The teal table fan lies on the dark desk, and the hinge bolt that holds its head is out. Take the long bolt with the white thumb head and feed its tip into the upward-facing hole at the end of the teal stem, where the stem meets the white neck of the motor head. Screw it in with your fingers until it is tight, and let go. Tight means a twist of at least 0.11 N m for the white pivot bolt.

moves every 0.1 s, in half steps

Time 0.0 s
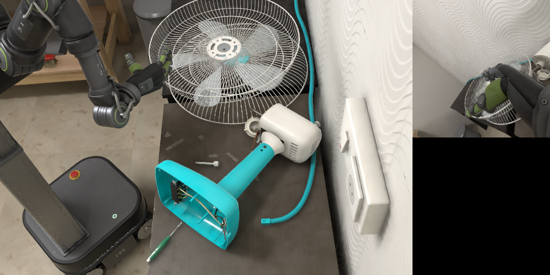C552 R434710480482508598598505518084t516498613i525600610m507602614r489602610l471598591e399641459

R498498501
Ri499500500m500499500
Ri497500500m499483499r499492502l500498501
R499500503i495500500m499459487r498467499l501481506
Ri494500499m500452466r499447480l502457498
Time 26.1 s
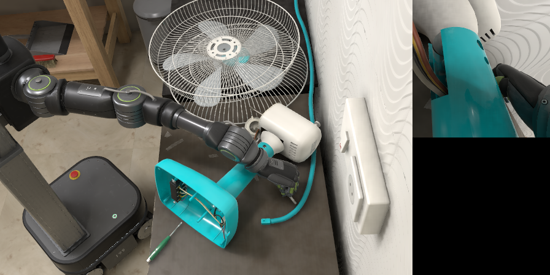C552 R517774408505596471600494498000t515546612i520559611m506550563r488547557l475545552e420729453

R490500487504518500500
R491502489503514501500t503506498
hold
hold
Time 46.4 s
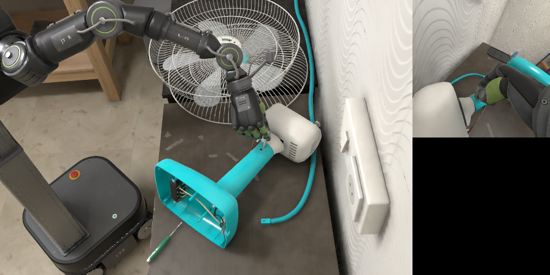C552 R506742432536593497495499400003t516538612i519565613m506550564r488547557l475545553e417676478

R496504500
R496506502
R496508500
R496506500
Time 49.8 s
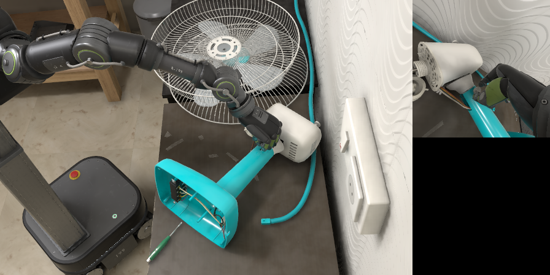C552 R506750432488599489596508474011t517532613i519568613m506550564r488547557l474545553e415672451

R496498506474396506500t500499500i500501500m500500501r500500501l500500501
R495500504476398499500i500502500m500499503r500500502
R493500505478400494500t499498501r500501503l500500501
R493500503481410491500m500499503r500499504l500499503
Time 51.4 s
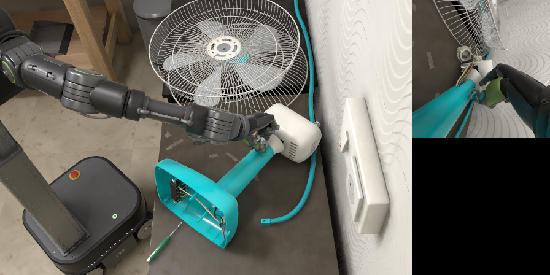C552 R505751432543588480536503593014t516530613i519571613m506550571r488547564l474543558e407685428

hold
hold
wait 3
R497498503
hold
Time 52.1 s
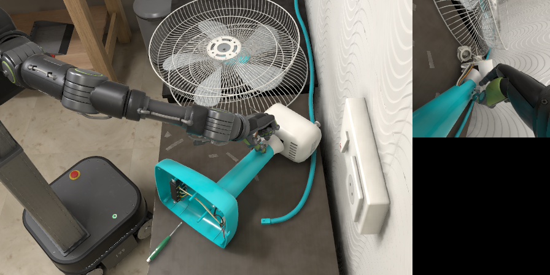C552 R505751432543588480536503593014t516530613i519571613m506550571r488547564l474543558e407685428

hold
hold
R497498503501504502500t500505500i499501500
R498498505502510504500t500506500i500496500
R498496505500512504500i501494500e505484511
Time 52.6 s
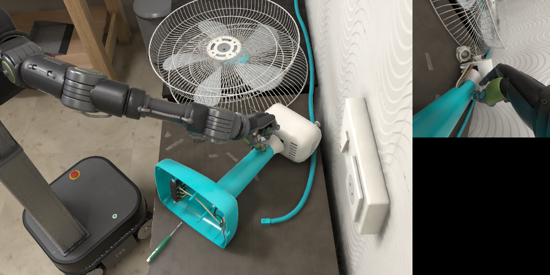C552 R505751433540589479540503591010t516534614i518570613m506550571r488547564l474543558e407684429

R497498503499512503500t500505500i501493500
R497498503499512503500t500503499i500501500
R499498503502518504500t501507498i500499500m500500499r500500499l501501499e507480517
R501498502503548512500t501511496i500496499m500500497r500500498l501500498
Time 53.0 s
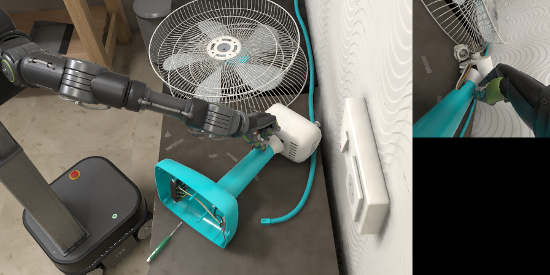C552 R505751432536590476548504588006t516535614i519565613m506550570r488547563l474544558e408680431

R503496503506580519500t501509497i500497499l501500498
R504496505511598521500t501508497i500496499m500500497r500500498l501500498
R506496504516602517500t503508497i501495499m500500497r500500498l501500498
R504496500520602511500t503509497i501494499r500500498
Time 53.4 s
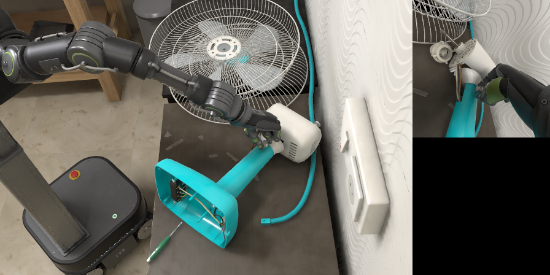C552 R505752432502596470592509537003t515538612i519564612m506550566r488547561l475544555e413671447

R504496498522604506500m500500497r500500498l500500498
R503496497524604501500i501494499r500500498l500500498
R501496497524604494500t503510497i501493498m500500498r500500498
R498496496523602488500t503511497i501492498m500500498r500500498
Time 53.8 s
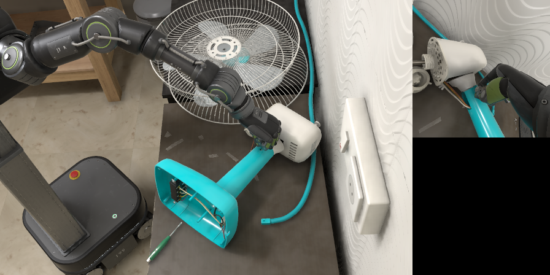C552 R505751432488599492594509468003t515538613i519564612m506550564r488547558l475544553e418674465

R497496497523600482500m500500498r500500498l500500499
R495498498520600476500
R493498499516598472500
R491498499512598467500t504511496m500500499r500501498l500501500
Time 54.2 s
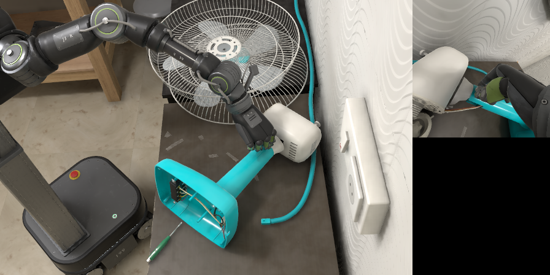C552 R505751432506599509554504416002t515538613i519564612m506550562r488547557l475544552e418681478

R492498501507598465500
R491498504501598461500
R492500506496594458500
R493500505492590460500
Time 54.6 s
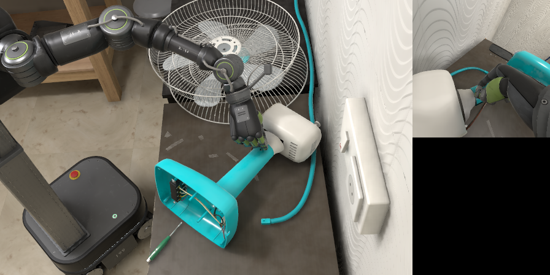C552 R504752432535593495490498401002t516539613i519564612m506550561r488548555l475545552e417693489

R494500507488584462500
R495500504488560472500
R496498502495528487500
Rt503510497i501493498l499500499
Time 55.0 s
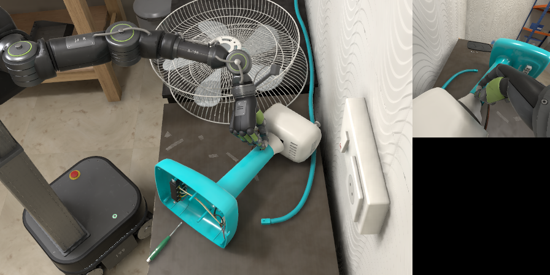C552 R504752433544586475456497410002t516539613i519564612m506550561r488548555l475545552e418702484

R495496498t502506498i500496499
R496498500500500500500t502504499i500498500m500500501r500500501l500501500
Rm500500502l500500501
Rr500500502l500500502
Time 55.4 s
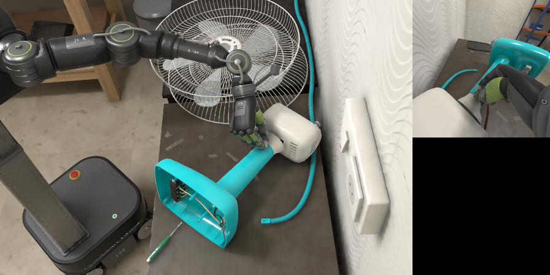C552 R504752433544586475456497410004t517538613i519565613m506550562r488548556l474545552e419702484

Rt501503499i500498499r500500501l500500501
R497498499499506498500t500501500i499500500m500500499r500500499l500500499
R497496499501500502500t499500500i500501500
R498496496505474511500t500499500i500503501
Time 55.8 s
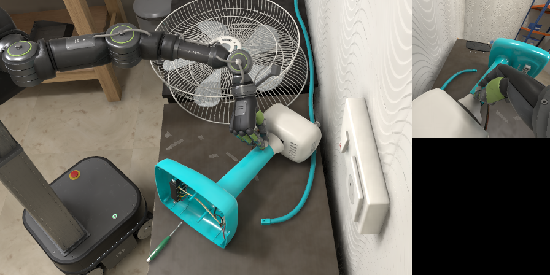C552 R504752432543587476457496410005t516536614i519564613m506550562r488547556l474545551e419703483

R500494496511448521500i500504500e489472541
R500494496512430528500t501498499
R501492493510416535500t500497499i499504500
R504492494506406541500i500501501
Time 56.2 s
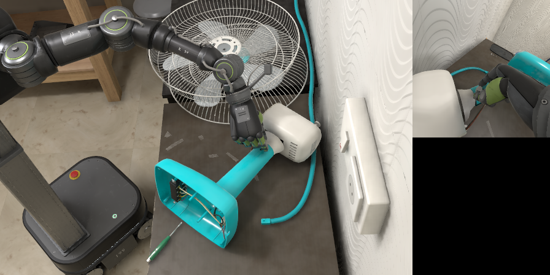C552 R505751432532595499499499400009t516534613i519568613m506550562r488547555l474545551e417694488

R505492496500400541500t500496500i500501500m500499502r500500502l500500503
R506494498492398538500i500501500m500500504r500499503l500499503
R504496500486398534500r500498504l501498503
R503496503483396531500t500498501m500499504r500499505l500499504
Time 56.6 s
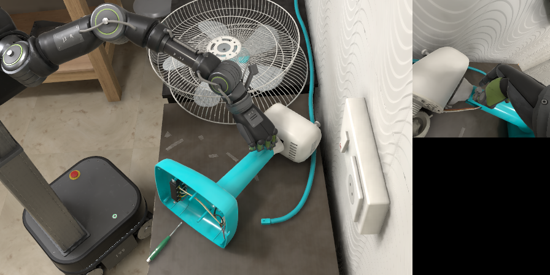C552 R505751432498600505570505429013t516531613i519570613m506550565r488546559l474543554e418681478

R502496506480396526500i499501500m500500505r500500505
R500496506477396518500l500501503
R500498506474394511500
R498498505472394505500
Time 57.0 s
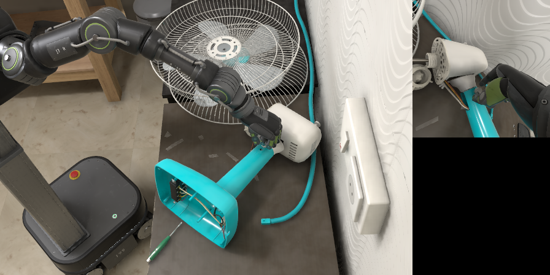C552 R506751432490598483599509493015t516529614i518570613m506550570r488546563l474544558e417674464

R495500504474394500500m500500501
R493500503475394493500
R490500502479394487500
R488502503483392481500
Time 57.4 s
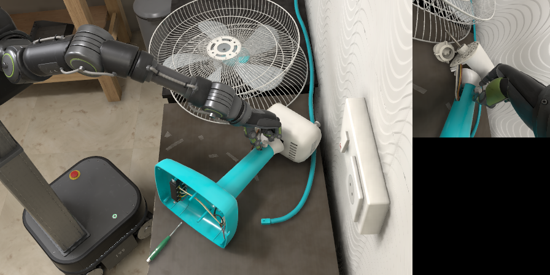C552 R505751433515594468579508561015t516529614i518570613m507550571r488546563l474544558e412672445

R489502500490394476500e476554410
R490502498494406476500e488558446
R495498498498442484500e500540480
R496498502499474492500
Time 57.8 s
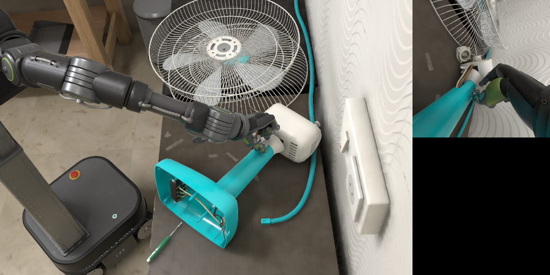C552 R505751433542589481537502593015t516529614i518570613m507550571r488546563l474544558e409681432

hold
hold
R497498499
hold
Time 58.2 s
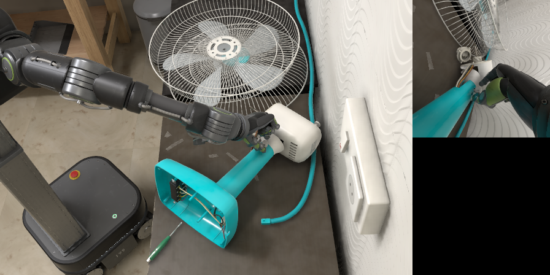C552 R505751433543588481536502593015t516529614i518570613m507550571r488546563l474544558e409682432

hold
R497498503499506503500t500504500i499504501
R499498503499510503500t500507499i500499500
R499498503499512503500i501494500
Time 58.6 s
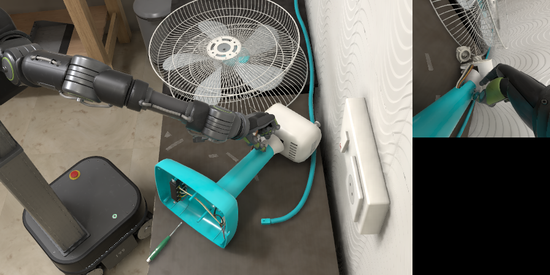C552 R505751433541589479540503592011t516533613i518571613m507550571r488546563l474544558e409681433

R499498503499512503500t500506500
R499498503500512504500t500499500i501493499
R499498503500518506500t501502499i500501500
R502496504503548512500t501506498i500499500m500500499r500500499l500500499
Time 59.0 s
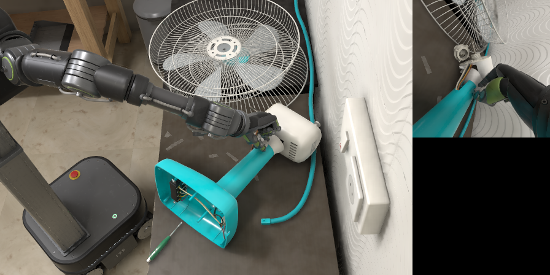C552 R505752433534590475551505586007t516534613i519566613m506550571r488546563l474544558e410678434

R503496503506580519500t501511496i500496499m500500497r500500498l500500498
R503496503511598521500t502511497i501493499
R506496504516602517500t502511496i501492498m500500497r500500498l501500498
R505496502520602511500t502510497m500500497r500500498l501500498
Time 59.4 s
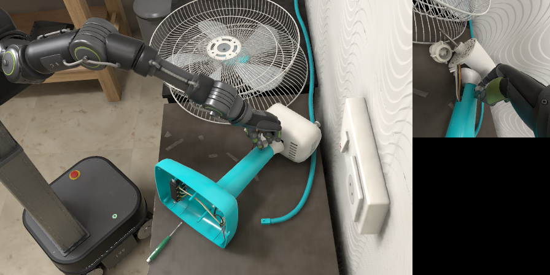C552 R505752432502596471592510537003t515537613i519564612m507550567r488546561l475544556e414672450

R503496501522602506500t502511497i501492498r500500498
R502496499523604499500t503512497m500500497r500500498l500500498
R499496498524604494500r500500498l500500498
R497496499523602488500t505512496m500500498r500500498
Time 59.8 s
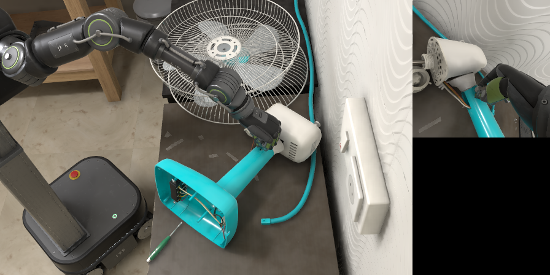C552 R505752432488599492594509468003t514538613i519564612m507550564r488546558l475544553e418676467

R497498499523600482500m500500498r500500498l500500498e507542564
R496498500520600476500
R494498500516600472500
R494498502512598467500m500501498r499501498l500501499
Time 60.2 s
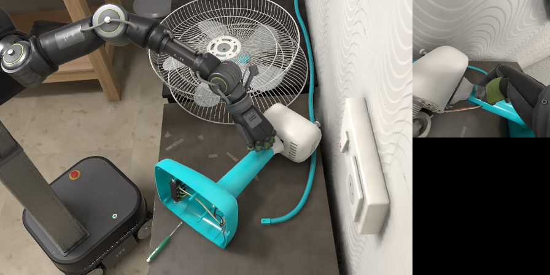C552 R505752432506599508553504416003t515538613i519564612m507550562r488546557l475544552e419684480

R493498503508598462500
R493500505501596461500
R494500507496594458500
R495500509489592459500
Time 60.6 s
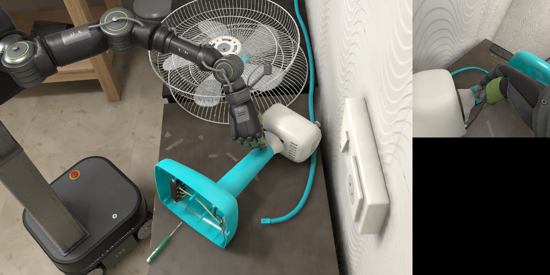C552 R504752432535593495490498400003t515538613i519564612m507551561r488547555l475545551e417696489

R495500509486586462500
R495500504489560474500
R496498500495528487500
R497498499498508496500
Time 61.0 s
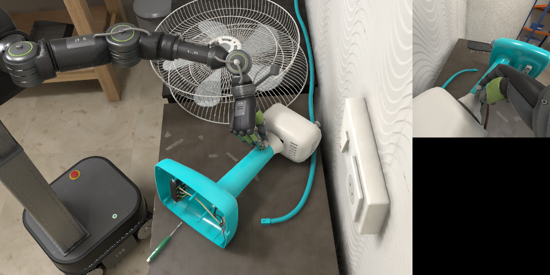C552 R504752433544587476457497410003t515539613i519565612m507551561r488547555l475545551e418704484

Rt504509497l499500500
Rt504506498i501496499
Rt503504499i500497500m500499501r500500501l500500501
Rt502503499i500498500m500500501
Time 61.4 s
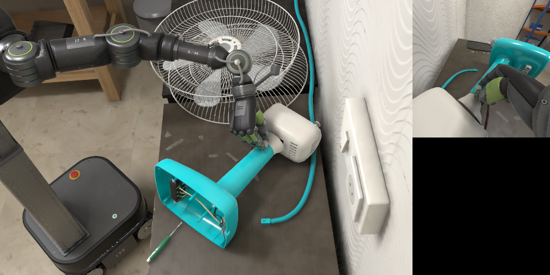C552 R504752433544586475456497410004t516538613i519565612m507551561r488547555l474545551e418704483

R497496499499506498500t500501500i500499500m500501500r501500500l501500500
R497496499501500502500t499500500i500501500m500501499r500500499l500500499
R499496498505474511500t500499500
R498494496510450520500t500499499i500503500
